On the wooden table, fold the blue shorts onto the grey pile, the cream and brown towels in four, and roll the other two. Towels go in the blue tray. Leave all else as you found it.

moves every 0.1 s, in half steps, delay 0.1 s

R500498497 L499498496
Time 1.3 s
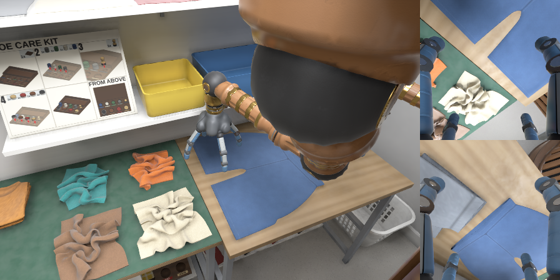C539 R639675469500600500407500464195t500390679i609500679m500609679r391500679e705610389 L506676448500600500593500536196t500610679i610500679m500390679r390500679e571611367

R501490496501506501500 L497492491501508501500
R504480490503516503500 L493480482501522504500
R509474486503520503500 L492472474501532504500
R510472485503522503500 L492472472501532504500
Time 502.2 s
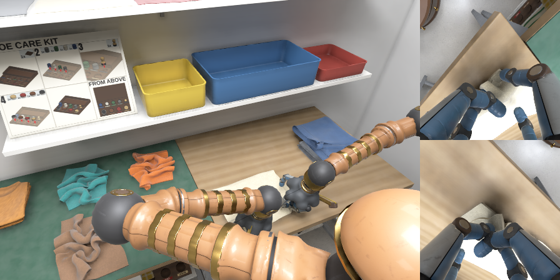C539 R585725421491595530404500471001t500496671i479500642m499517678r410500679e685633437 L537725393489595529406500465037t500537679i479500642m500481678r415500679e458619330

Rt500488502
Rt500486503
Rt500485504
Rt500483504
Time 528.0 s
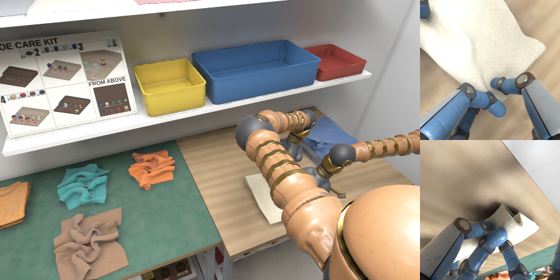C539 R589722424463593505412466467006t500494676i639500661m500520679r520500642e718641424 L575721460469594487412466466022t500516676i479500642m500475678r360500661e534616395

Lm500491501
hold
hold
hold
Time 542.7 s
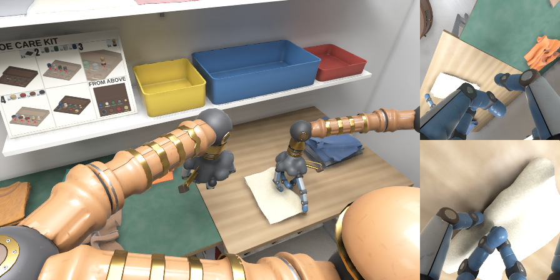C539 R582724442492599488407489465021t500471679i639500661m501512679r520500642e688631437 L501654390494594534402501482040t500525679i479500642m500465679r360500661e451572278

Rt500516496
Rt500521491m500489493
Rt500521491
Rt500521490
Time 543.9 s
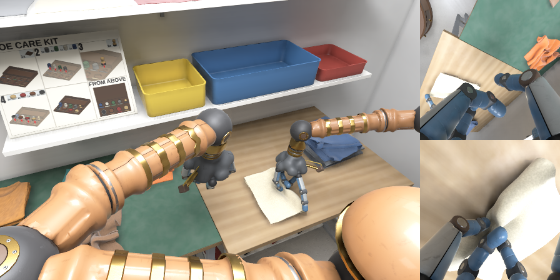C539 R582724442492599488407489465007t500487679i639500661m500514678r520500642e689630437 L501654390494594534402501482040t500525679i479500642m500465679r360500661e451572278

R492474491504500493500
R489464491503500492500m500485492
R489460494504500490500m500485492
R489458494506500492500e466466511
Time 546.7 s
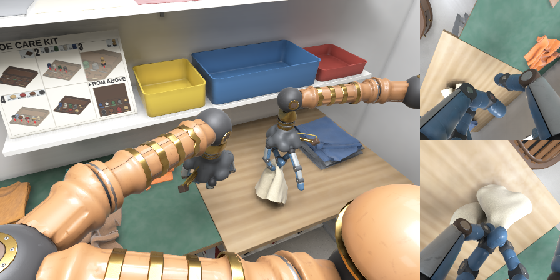C539 R570687437503600493406500465004t500499672i639500661m499523681r520500642e672608442 L500654390494594534402501482040t500525679i479500642m500465679r360500661e451572278

R521538505m501485492
R521540505
R524540507
R528542509
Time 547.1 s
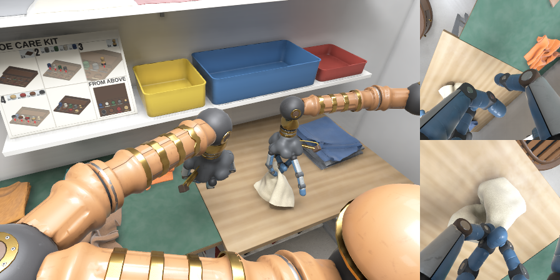C539 R574696439502600493406500465004t500499672i639500661m499523681r520500642e676614441 L501654390494594534402501482040t500525679i479500642m500465679r360500661e451572278

R531542509e518518499
R531542509
R531542509m501485493
R528540509
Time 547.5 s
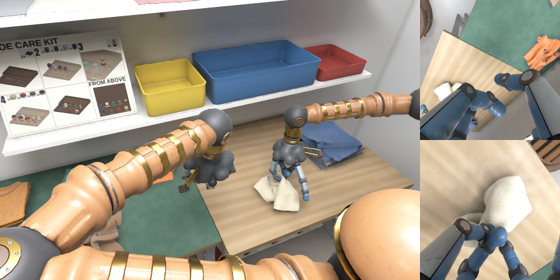C539 R580707441503600493406500465004t500499672i639500661m499523681r520500642e681619441 L501654390494594534402501482040t500525679i479500642m500465679r360500661e452573278

R525544506498500507500
R523544506496500516500
R523542506494500517500e550540482
R520540506496500516500e541538482
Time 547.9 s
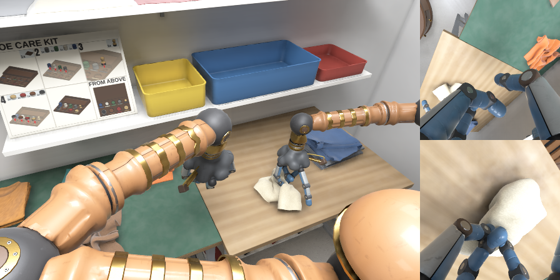C539 R585716443497600491407494465004t500500672i639500661m499523681r520500642e689626438 L500654390494594534402501482040t500525679i479500642m500465679r360500661e452573278

R511526503497500511500e523524489
R506508500e507508496
hold
hold
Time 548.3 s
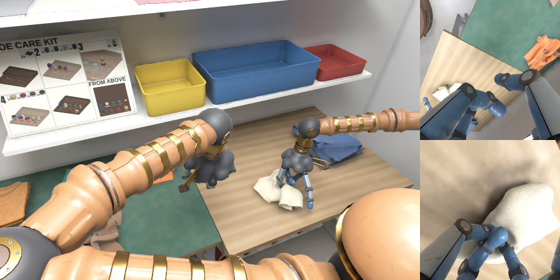C539 R587722444489599488408485465003t500501671i639500661m499524681r521500642e696631436 L501654390494594534402501482040t500525679i479500642m500465679r360500661e452573278

hold
hold
hold
R516488502
R530472507
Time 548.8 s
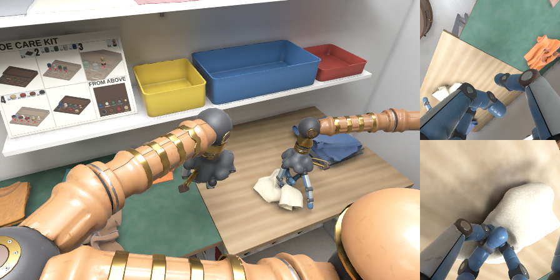C539 R587721444489599489408485465003t500501671i639500661m499524681r521500642e696631435 L501654390494594534402501482040t500525679i479500642m500465679r360500661e452573278

R535466510
R535468510
R535480513
R534494512
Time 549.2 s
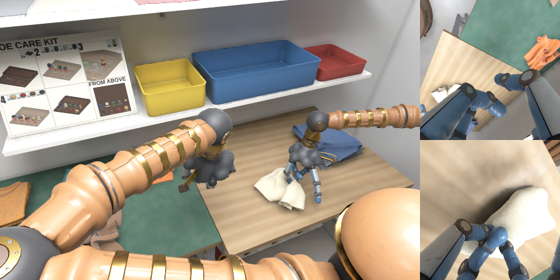C539 R595715447489599489408485465003t500501671i639500661m499524681r521500642e703628435 L501654390494594534402501482040t500525679i479500642m500465679r360500661e452573278

R535502510
R537504512499500499500e520496495
R537502512e518492496
R537502512
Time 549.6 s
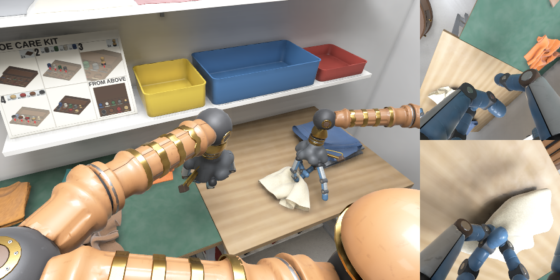C539 R602715450489599488407486465003t500501671i639500661m499524681r521501642e709627433 L501654390494594534402501482040t500525679i479500642m500465679r360500661e452573278

R537508512
R534516509
R532518510
R530516510
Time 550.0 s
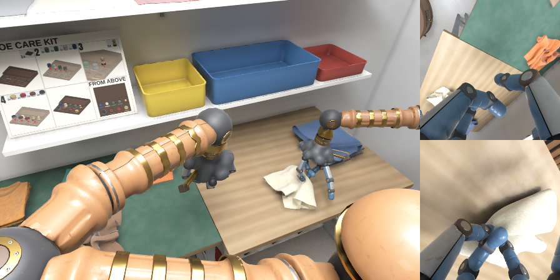C539 R610718452489599488407486465003t500501671i639500661m499524681r521501642e715627431 L501654390494594534402501482040t500525679i479500642m500465679r360500661e452573278

R520510506501500499500
hold
hold
hold
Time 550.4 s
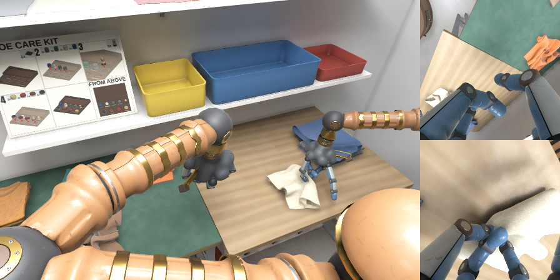C539 R613720454490599489407486465003t500501671i639500661m499524681r521501642e717628429 L501654390494594534402501482040t500525679i479500642m500465679r360500661e452573278

hold
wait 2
Rt500497499m501504499
Rt500491500m501507500
Rt500491500m501507500
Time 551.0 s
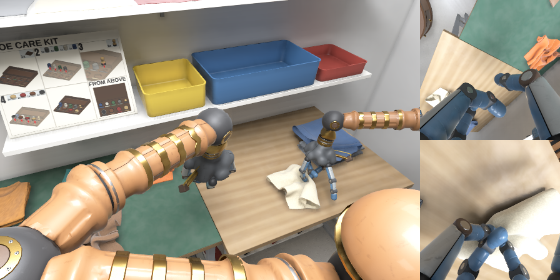C539 R613720453490599489407486465007t500500670i639500661m499526681r521500642e717628429 L501654390494594534402501482040t500525679i479500642m500465679r360500661e452573278

Rt500489501m501507499
Rt500486503m500507499
Rt500485505m500505499
Rt500483505m500502499
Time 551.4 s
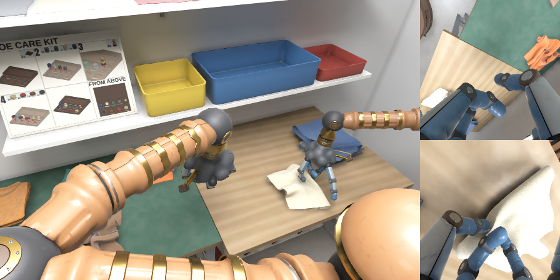C539 R613720453490599489407486465031t500484672i639500661m500534680r521500642e717628429 L501654390494594534402501482040t500525679i479500642m500465679r360500661e452573278

Rt500482505
Rt500482504
hold
hold
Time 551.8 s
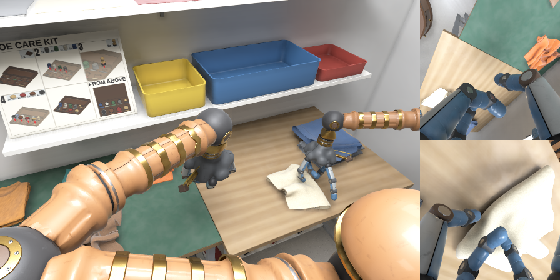C539 R613720453490599489407486465053t500462678i639500661m500535679r521500642e717628429 L501654390494594534402501482040t500525679i479500642m500465679r360500661e452573278

hold
R501490499t500499500 L527512519497498500500
R501482499 L550526540496494499500
R503480500e499486504 L560532550496492499500
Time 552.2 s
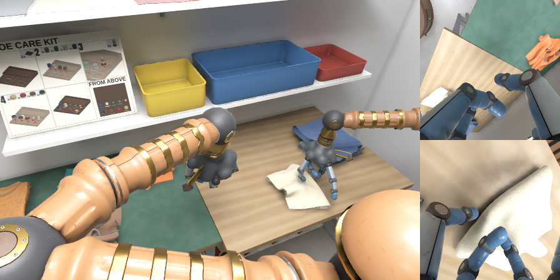C539 R613718453490599489407487465057t500458679i639500661m500535679r521500642e717628429 L504656393494594532402501480040t500525679i479500642m500465679r360500661e451573282

R501480499e499486504 L562530549494494500500
R501478499e500488503 L560528545494494500500
R501476499 L559528543497494500500
R500478497 L559528546497494500500e520518603
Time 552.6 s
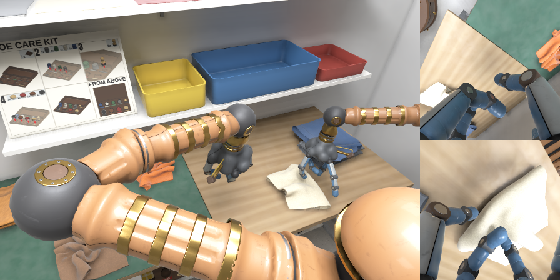C539 R613714454490599489407486465057t500458679i639500661m500535679r521500642e718625430 L517664404493596528403501475040t500525679i479500642m500465679r360500661e452575306

R500480497 L559530546496494499500e526518601
R501480499 L557530547496494499500e529522595
R501478499 L559530546496494499500e533522591
R501478499 L557528545496494499500
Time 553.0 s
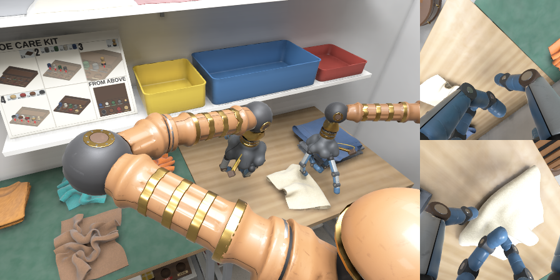C539 R613710454490599489407486465057t500458679i639500661m500535679r521500642e718622430 L530671415493597524405501470040t500525679i479500642m500465679r360500661e458579328

R501478496 L557528545496494499500
R500478497 L557528545499494499500
R501480496 L556528546499494499500
R503484480506500500500 L553526546496498499500e547522571
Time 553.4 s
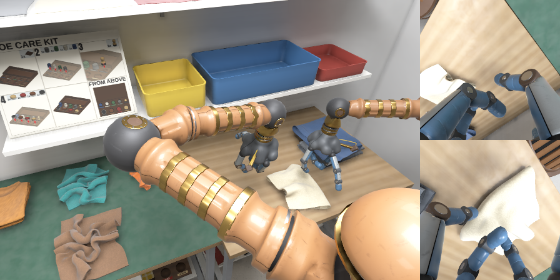C539 R613705453490599489407486465057t500458679i639500661m500535679r521500642e719620430 L543678426493598520406500465040t500525679i479500642m500465679r360500661e466585347

R508488465511502500500 L552522544
R512490458514502497500e517484495 L549520542499500499500
R512490455513500496500e511482497 L549522542
R509490455513500496500e507486499 L548522543499500499500
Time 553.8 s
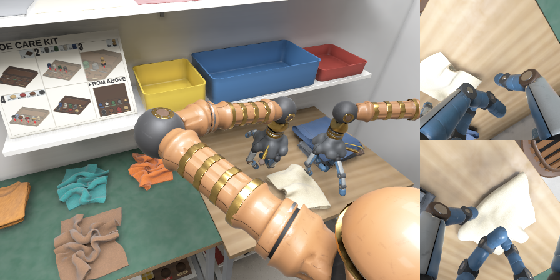C539 R615703447491600497407490465057t500458679i639500661m500535679r521500642e723617429 L554684436494598517406500465040t500525679i479500642m500465679r360500661e476590361

R509490458513500499500e506490497 L548520543499500499500
R509490458511500497500 L549520544499500499500
R510490456513502496500 L549520544499500499500
R509490455514502497500 L548520543499500499500
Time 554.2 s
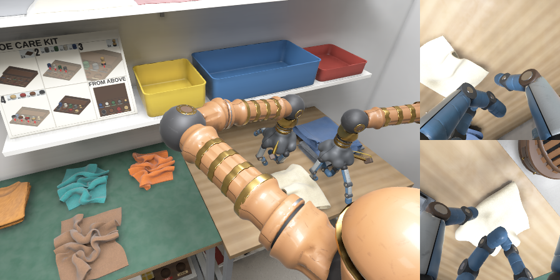C539 R618701438493599507407496465057t500458679i639500661m500535679r521500642e725614428 L565689447494599514407500464040t500525679i479500642m500465679r360500661e487595373

R508490459511500497500 L543520539499500499500e550524537
R503494475506500497500 L525510523e531512523
R500498492501500499500 L508502506e511506506
Le500504500
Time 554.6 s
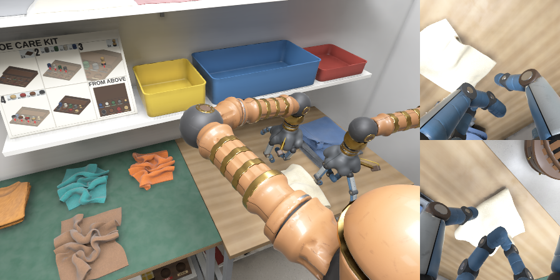C539 R619700432494599515406500465057t500458679i639500661m500535679r521500642e725613428 L573692454495599512407500464040t500525679i479500642m500465679r360500661e497599381

hold
hold
R500498497
R499498496 L497498497
R497498494 L496498499
